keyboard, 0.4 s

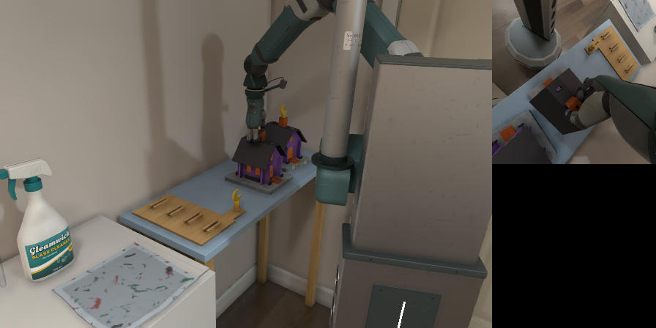R 65 431 1270, 29 80 53, -38 60 -70, 15, tips 17 42 121, 23 71 93, 5 73 99. Base. Camera 582, 1 40 92, 100 -2 0

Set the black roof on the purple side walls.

> d1 f6 i1 x15
